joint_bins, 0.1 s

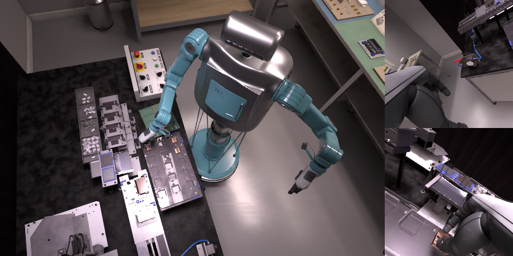R joints 6 21 -24 105 -8 -74 70, 447 -235 319, 12 17 -98, 80 -60 0, 4, tips 15 33 124, 16 60 125, 7 43 74. L joints -29 40 61 136 68 -92 1, 265 465 555, 0 0 -100, -100 -1 0, 39, tips 15 -10 124, 15 -84 125, 6 -44 74. Torso joints 449. Base. Camera 783 209 1634, -39 -22 -89, -58 81 6

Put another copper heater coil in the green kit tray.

128 128 128 126 128 130 128 9 128 128 128 128 128 128 128 128 128 128 128 128 128 128 128 128 104 128 128 128 128 128 128 128 128 128 128 128 128 128
